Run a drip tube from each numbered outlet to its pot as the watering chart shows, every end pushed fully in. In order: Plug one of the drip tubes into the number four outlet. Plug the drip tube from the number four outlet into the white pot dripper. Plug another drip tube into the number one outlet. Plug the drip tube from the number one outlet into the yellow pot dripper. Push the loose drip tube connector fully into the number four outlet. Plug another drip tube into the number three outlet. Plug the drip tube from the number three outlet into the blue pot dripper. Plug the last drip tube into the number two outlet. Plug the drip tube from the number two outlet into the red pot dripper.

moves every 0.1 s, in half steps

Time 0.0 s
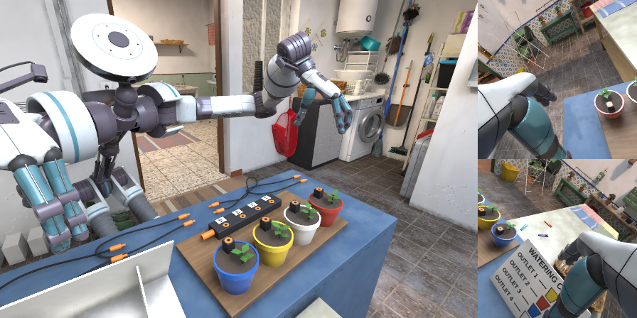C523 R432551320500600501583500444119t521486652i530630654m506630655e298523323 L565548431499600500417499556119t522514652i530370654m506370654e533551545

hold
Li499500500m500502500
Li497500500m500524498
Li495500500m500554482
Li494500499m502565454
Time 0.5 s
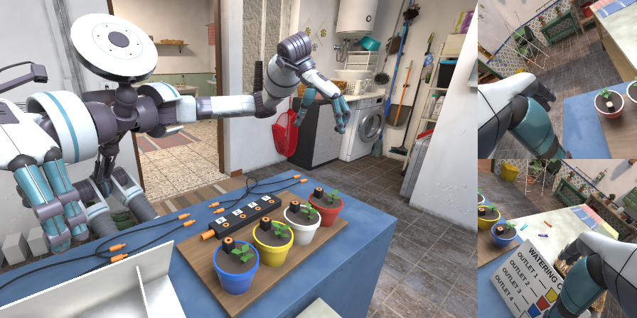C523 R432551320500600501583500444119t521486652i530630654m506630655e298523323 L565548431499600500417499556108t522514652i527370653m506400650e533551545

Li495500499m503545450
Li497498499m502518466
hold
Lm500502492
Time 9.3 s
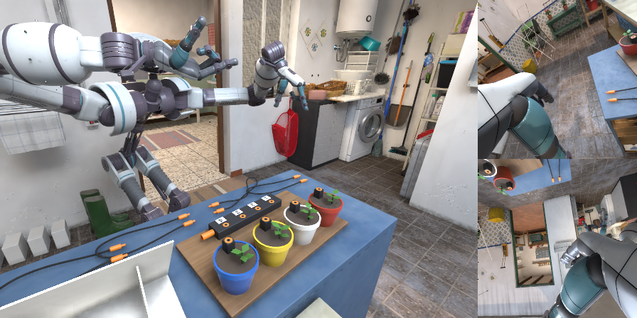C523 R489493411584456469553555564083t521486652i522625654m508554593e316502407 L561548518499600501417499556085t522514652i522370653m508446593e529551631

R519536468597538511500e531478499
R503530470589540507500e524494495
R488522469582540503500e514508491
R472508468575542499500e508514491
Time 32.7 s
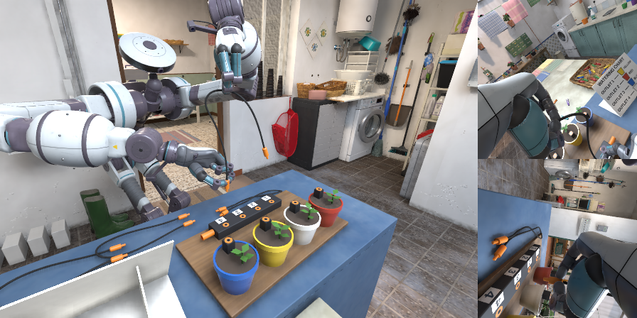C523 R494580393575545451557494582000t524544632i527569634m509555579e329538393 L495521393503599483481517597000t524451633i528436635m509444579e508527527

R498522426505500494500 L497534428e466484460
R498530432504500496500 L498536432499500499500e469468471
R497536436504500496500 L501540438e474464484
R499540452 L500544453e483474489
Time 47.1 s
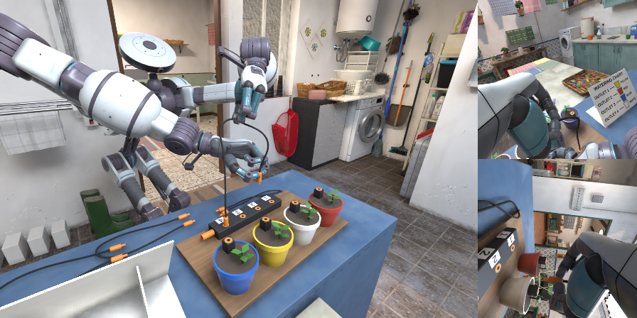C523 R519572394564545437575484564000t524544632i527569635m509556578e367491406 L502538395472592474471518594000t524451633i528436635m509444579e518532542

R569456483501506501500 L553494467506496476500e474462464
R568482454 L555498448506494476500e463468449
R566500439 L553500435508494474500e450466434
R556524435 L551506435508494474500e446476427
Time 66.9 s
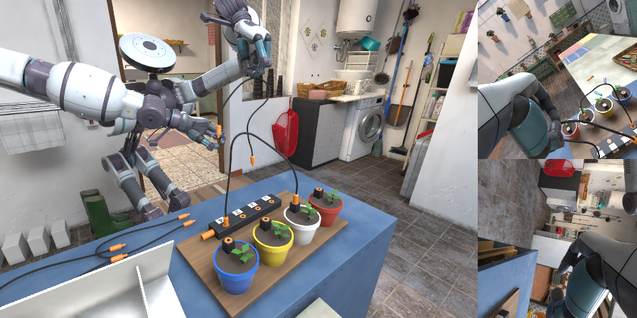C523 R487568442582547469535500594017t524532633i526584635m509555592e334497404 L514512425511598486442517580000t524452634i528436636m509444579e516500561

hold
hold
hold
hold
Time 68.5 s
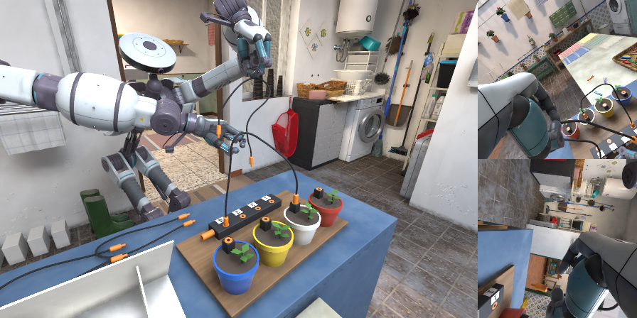C523 R505566426583544465541494591017t524532633i526584635m509555592e343509398 L514512425511598486442517580000t524452634i528436636m509444579e516500561

R522508491
hold
hold
hold
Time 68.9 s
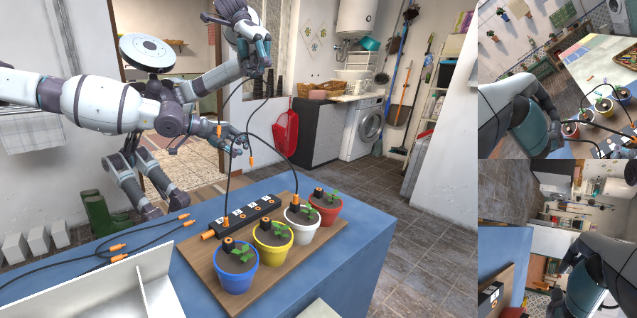C523 R507567425583543465541494591017t524532633i526584635m509555592e346511397 L514512425511598486442518580000t524452634i528436636m509444579e516500561

hold
hold
R510508495
R517516491
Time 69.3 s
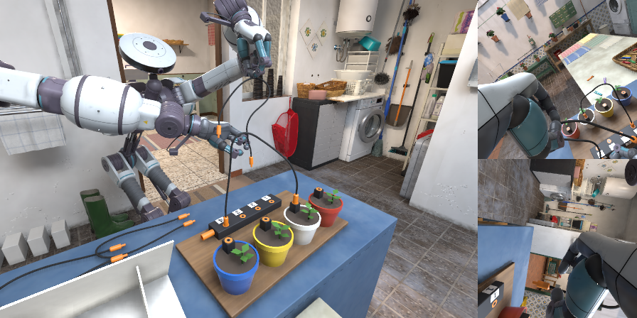C523 R507567425583543465541494591017t524532633i526584635m509555592e346511397 L514512425511598486442517580000t524452634i528436636m509444579e516500561

R522524488
R521524487t500501500i500498500
R521522487t500505500i500496500
R518518490t501505499i501495498m500500499
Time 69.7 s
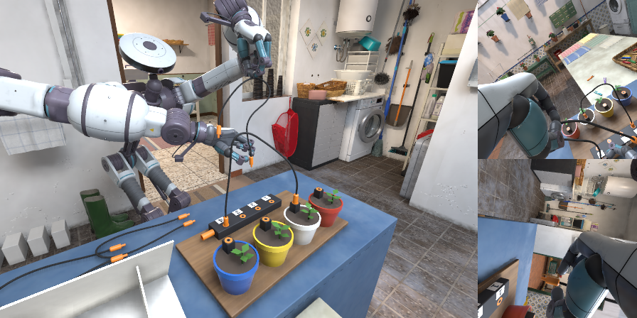C523 R512571422583543465541494591015t524533633i526582635m509555592e350516395 L514512425511598486442517580000t524452634i528436636m509444579e516500561

R511512494t501500500i500499500m500500501
Rt500501501i500500501
Rt500504499i501495499m500500499
Rt500499500i500499500m499500500
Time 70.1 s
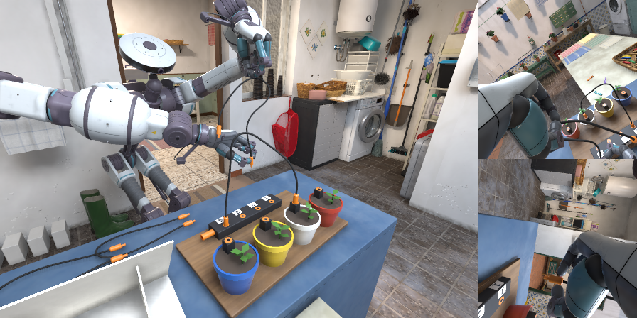C523 R513573421583543465541494591010t524537633i526579635m509555593e352518394 L514512425511598486442517580000t524452634i528436636m509444579e516500561

Rt500501500i500497500
Rt500503501i500496501m500500501
hold
Rt500504500i501495500
Rt500504500i501495500
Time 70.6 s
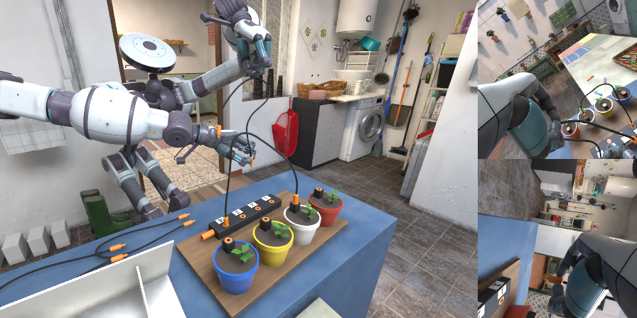C523 R513573421583543465541494591004t525540633i527574635m508555593e352518394 L514512425511598486442517580000t524452634i528436636m509444579e516500561

Rt500504500i501495500
Rt500500499i500499499
Rt501508495i501492495m500500498
Rt502516491i503485490m500499496
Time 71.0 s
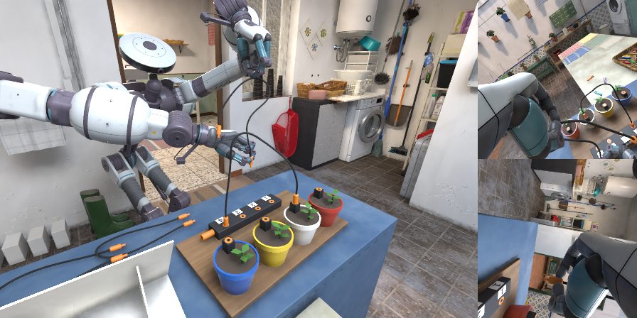C523 R513573421583543465541494591000t524542633i527570635m509555592e352518394 L514512425511598486442517580000t524452634i528436636m509444579e516500561

Rt503520490i504482489
Rm500500496
Rt503520490i503482490m500500496
Rm500500496
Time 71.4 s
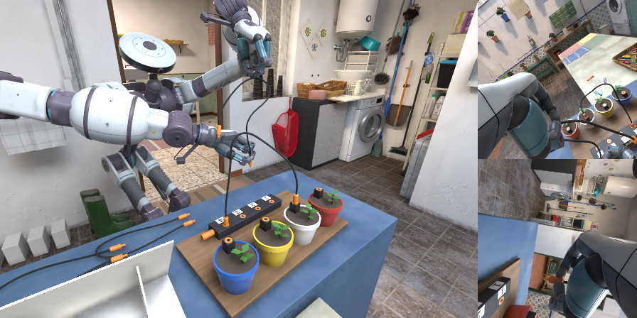C523 R513573421583543465541494591000t524544632i528569634m509554587e351518394 L514512425511598486442517580000t524452634i528436636m509444579e516500561

Rm500500496
Rm500500496
R505506494500502500500 L505506494
R518514484501506499500m500500497 L516518483
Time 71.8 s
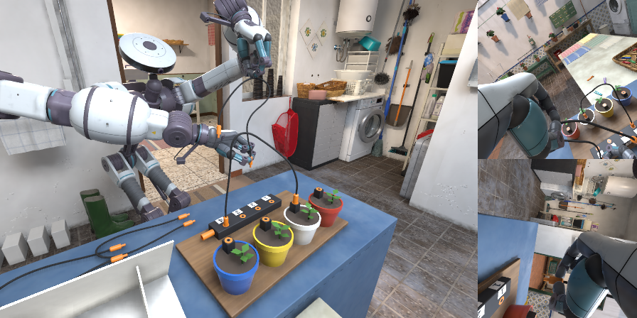C523 R513573421583543465542494591000t524544632i528569634m509554582e352518394 L514512425511598486442518580000t524452634i528436636m509444579e516500561

R532526472503512500500 L530532468
R544536462504520501500m500501498e567438522 L543544458
R550538456504526501500e583416534 L548550455
R550538456504530501500e593418541 L548550455
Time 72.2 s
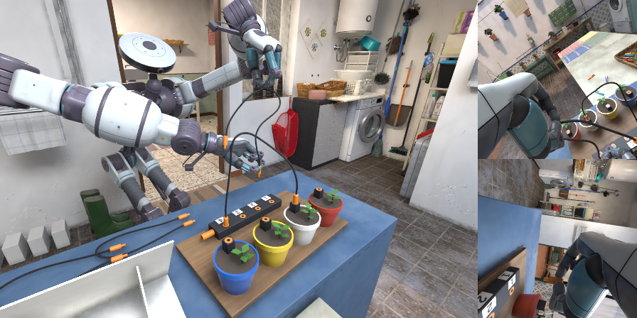C523 R521580414578545456552491585000t524544632i528569634m509555580e363509397 L521520417510599487442517580000t524452634i528436636m509444579e516505555

R544540459503528500500e592436540 L543550458
R540544461503526500500e590458536 L538554459
R532548469503520500500e573480525 L529556467
R519548482500512500500e550500511 L518554481
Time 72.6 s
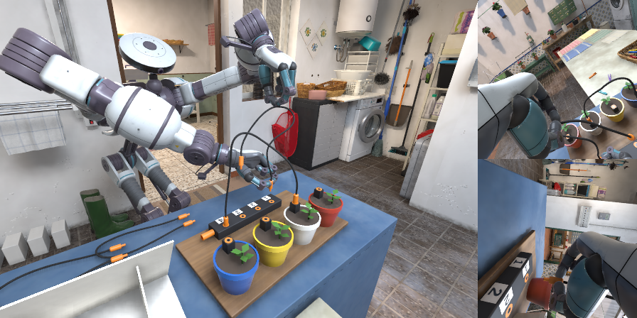C523 R529588406570546445566489575000t524544632i528569634m509555579e380501403 L529531409510599487442517580000t524452634i528436636m509444579e516512549

R505536494 L507538493
R500516500 L500518500
R499500501
hold
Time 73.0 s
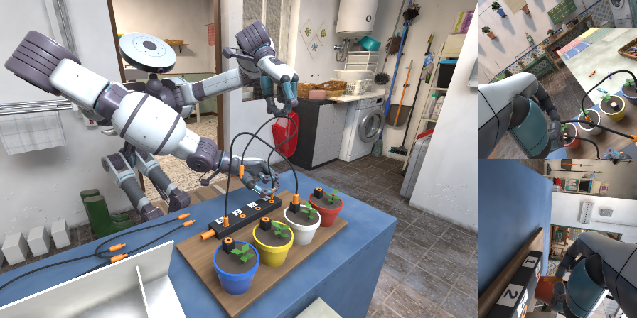C523 R529593405569546444567490573000t524544632i528569634m509555579e383503404 L530536408511598486442517580000t524452634i528436636m509444579e517514549

hold
hold
R500502500
R500504500
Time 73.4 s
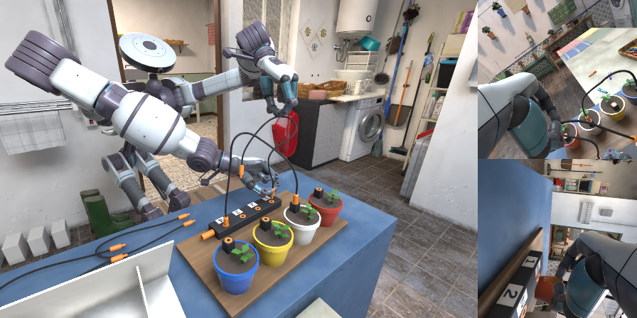C523 R529593405569546444567490573000t524544632i528569634m509555579e383503404 L530536408511598486442517580000t524452634i528436636m509444579e517514550

R499508501
R501510501
R501510501
R500510500
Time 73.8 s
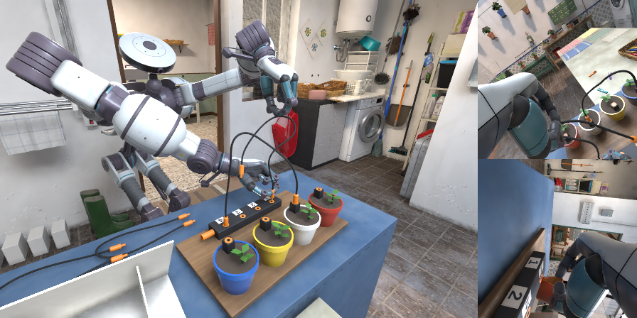C523 R529595405569546444567490573000t524544632i528569634m509555579e384503403 L530536409511598486442518580000t524452634i528436636m509444579e517514550

R499510501
R499510501
R500508500
hold
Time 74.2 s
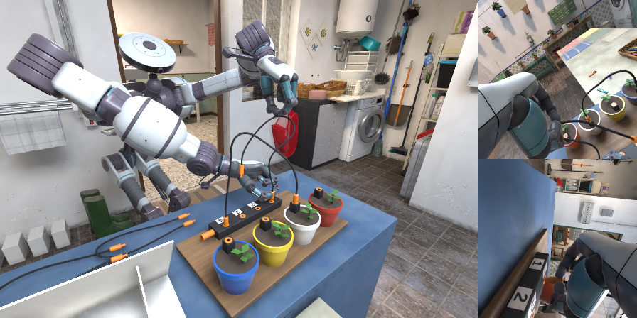C523 R529596405569546444567490573000t523544632i528569634m509555579e384504403 L530536409511598486442518580000t524452634i528436636m509444579e517514550

Rt505520489m500501499
hold
hold
hold
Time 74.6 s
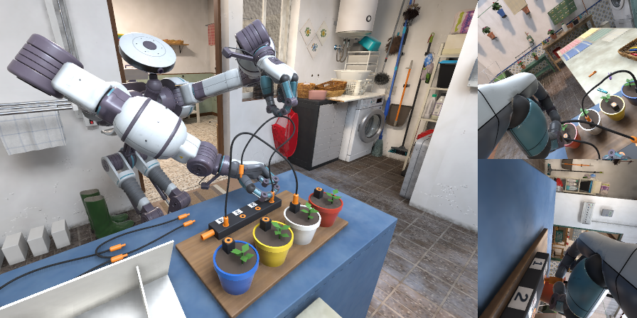C523 R529597405569546444567490573000t524544632i528569634m509556579e384504403 L530536409511598486442518580000t524452634i528436636m509444579e517514550

R500506497
hold
R498508496
R498510496
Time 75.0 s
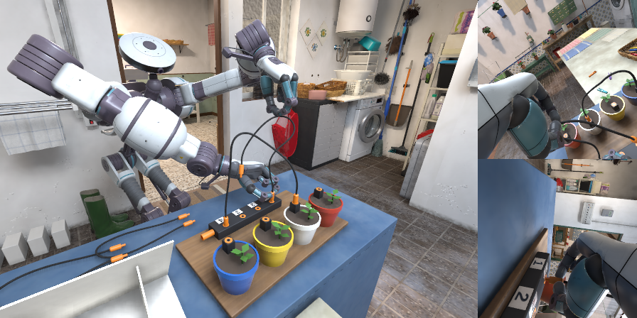C523 R529597405569546444567490573000t524544632i528569634m509556579e384505403 L530536409511598486442518580000t524452634i528436636m509444579e518514550

R498512496
R498514496
R498514496
R498516496
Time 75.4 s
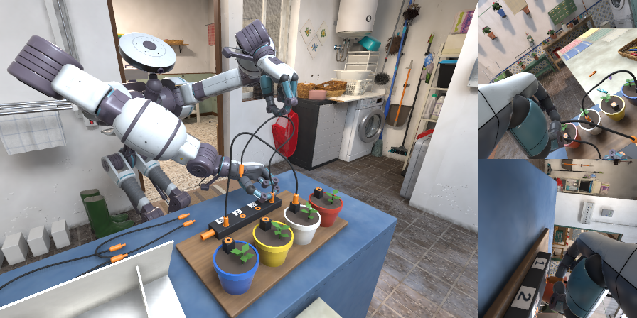C523 R529597405569546444567490573000t524544632i528569634m509556579e384505403 L530536409511598486442518580000t524452634i528436636m509444579e518514550

R497518494
R498520493
R498522493
R500524494
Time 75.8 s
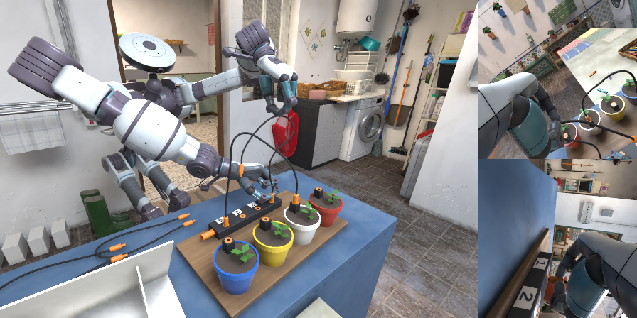C523 R529598405569546444567489573000t524544632i528569634m509556579e384506402 L530535409511598486442518580000t524452634i528436636m509444579e517514550

R500524494
R498522496
R497524494
R497528494t503519490i503481489
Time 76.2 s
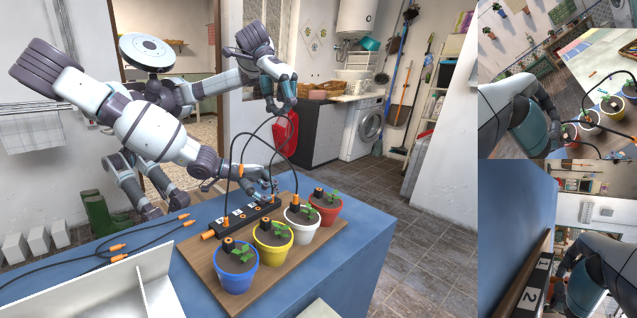C523 R529599405569546444567489573000t523544632i528569634m509556579e385507402 L530535409511598486442518580000t524452634i528436636m509444579e517514550

R497530494
R501502496500500500500
hold
hold
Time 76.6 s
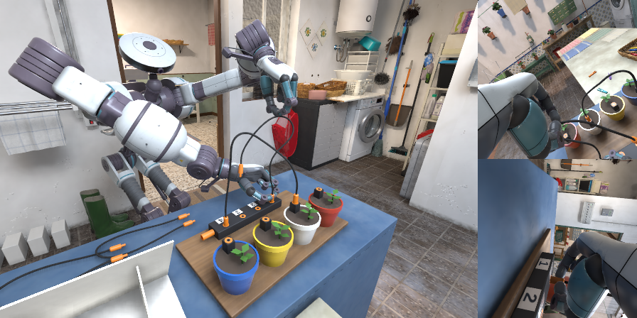C523 R529599405569546444567489573000t522544632i528569634m509556579e385506402 L530536409511598486442517580000t524452634i528436636m509444579e517514550

hold
hold
hold
hold
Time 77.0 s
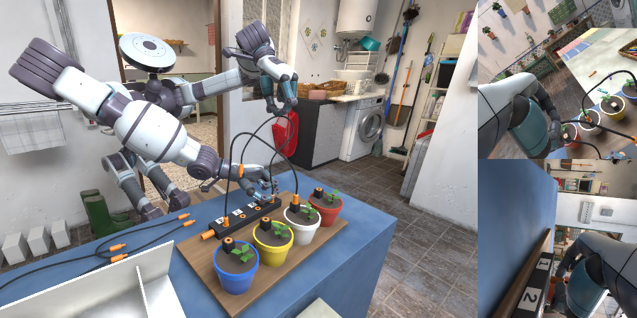C523 R529599405569546444567489573000t522544632i528569634m509556579e385506402 L530536409511598486442518580000t524452634i528436636m509444579e517514550

hold
R498502496t503515492i502485491
R500502497t501506497i500494497
Rt500499500i499500500
hold
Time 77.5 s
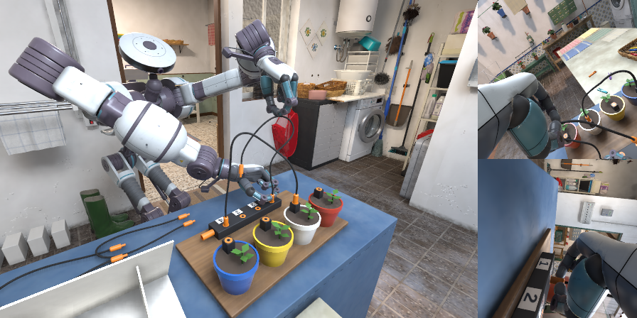C523 R529599405569546444567489573000t522543632i528571635m509556579e385506402 L530536409511598486442518580000t524452634i528436636m509444579e517514550

R500502497500500500500i501500500
Rt501500500i501500500
Rt500498500i500502500
R500500500t501493501i499508500m500499503
R489492509t501492501i498509500m500500507
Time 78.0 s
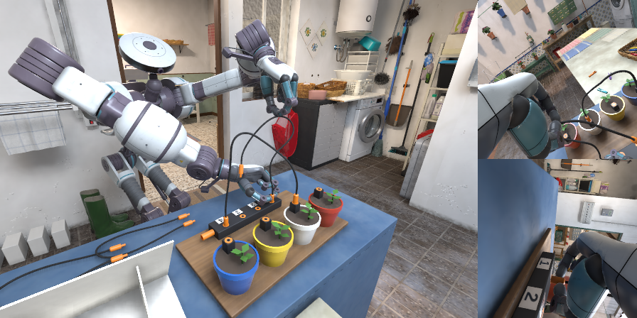C523 R529599405569546444567489573005t522540632i528574635m509556579e385506402 L530536409511598486442517580000t524452634i528436636m509444579e517514550

R474478519t501496501i498506500m500500507
R454462531499498501500t501501500i499501500m500500508
R440450537496494504500t501499500i499503500m500499506e448444514
R428442539489488509500t501496500i499504500m500499505e428440515
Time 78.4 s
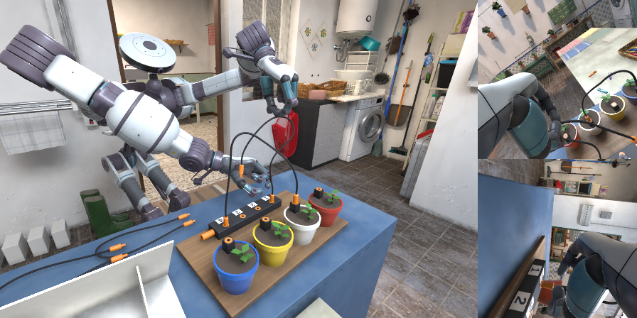C523 R521593410569546444566490575011t524536633i526580635m509555589e378498404 L530536409511598486442517580000t524452634i528436636m509444579e517514550

R422440536483482512500m500499503e416442517
R419438531478476512500m500500502e406446518
R419436525473472513500e399456517
R423428512472472515500e387476509
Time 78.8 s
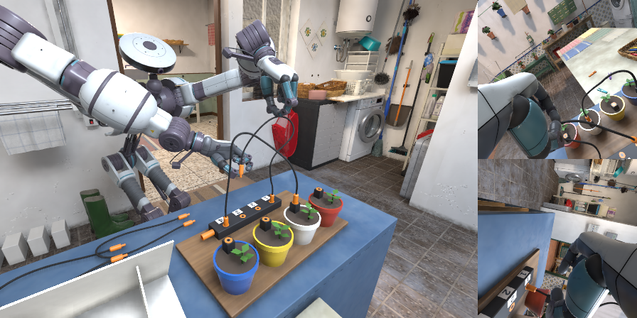C523 R506580417574543449554507584017t524532633i525584635m509554593e360488408 L530536409511598486442517580000t524452634i528436636m509444579e517514550

R429422499471472514500
R444418475473474511500
R461418454475476509500
R485428437479480508500
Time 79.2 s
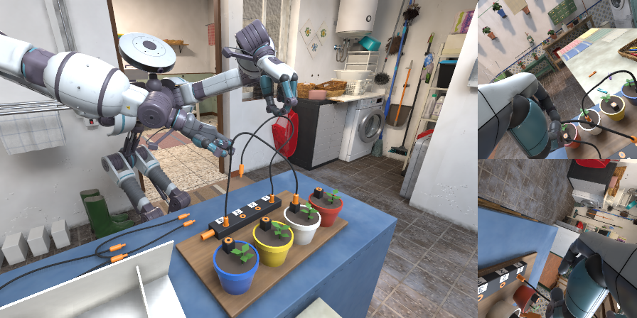C523 R494564414580539455536527589017t524532633i525584635m509555593e338493406 L530536409511598486442518580000t524452634i528436636m509444579e518514550

R507446432485486505500
R524474446492492503500
R530496468
R521504487
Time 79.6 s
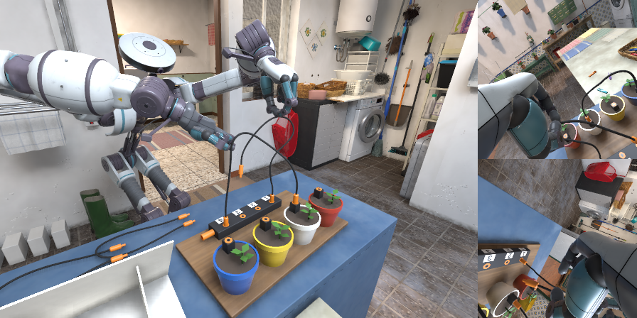C523 R496557404583538459529534589017t524532633i525584635m509555593e336503401 L530536408511598486442518580000t524452634i528436636m509444579e517514550

hold
hold
hold
hold
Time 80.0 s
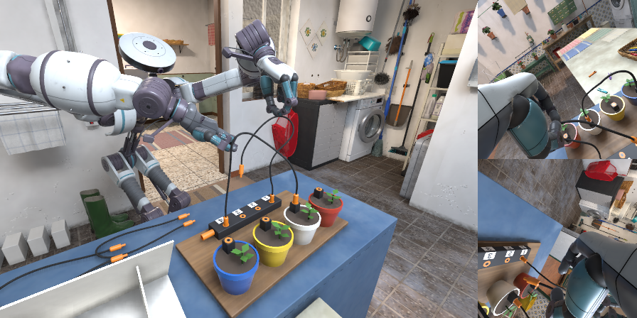C523 R498557403583538458529534589017t524532633i525584635m509555593e337503401 L530536409511598486442518580000t524452634i528436636m509444579e517514550

hold
R508510494
R512520487
R516530483
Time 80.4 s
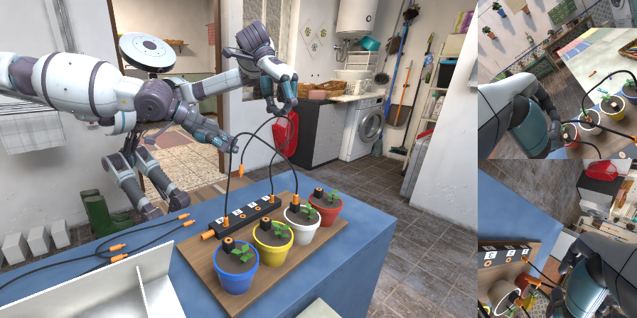C523 R499559402582538458529534589017t524532633i525584635m509555593e339504400 L530536409511598486442518580000t524452634i528436636m509444579e517514550

R516530483
R516530483e520510494
R516526483t500501500i500499500e520510494
R515526484t500503500
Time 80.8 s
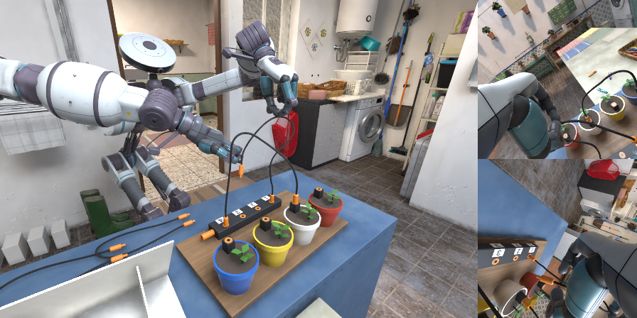C523 R503565399583538458529534589017t524532633i525584635m509555593e343507398 L530536408511598486442517580000t524452634i528436636m509444579e517514549

R514526485t501505499i501495499m500500499
R510516490t500501500i500499500m500500501
Rt500502500i500498500
Rt500505498i501494498m500500499
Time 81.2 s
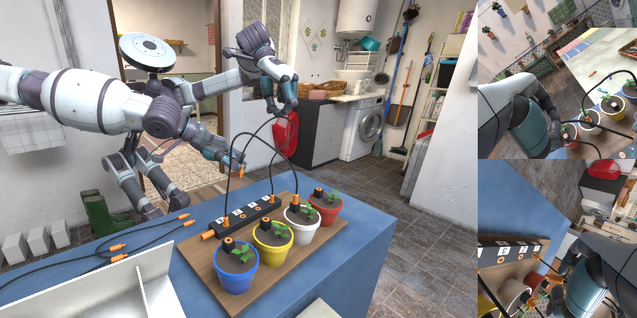C523 R505569396583538458529534589012t525535633i526581635m509554593e345510397 L530536408511598486442517580000t524452634i528436636m509444579e517514550

Rt500499500i500499500m500500499
Rt499501501i500498501m500499500
Rt499502502i500497502m500500501
Rt500503501
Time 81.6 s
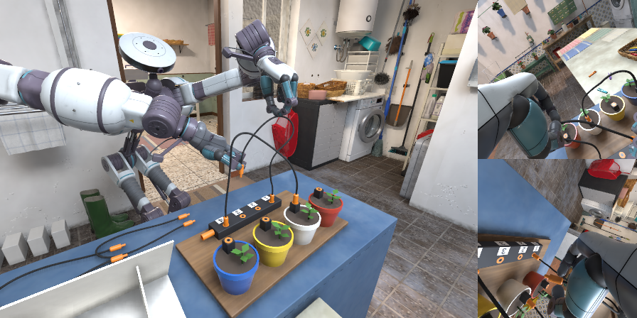C523 R505568397583538458530534589007t524538633i526577635m509554593e345509397 L530536409511598486442518580000t524452634i528436636m509444579e517514550

Rt500504500i500495500
Rt500504500i501495500
Ri501495500
Rt500504500i501495500
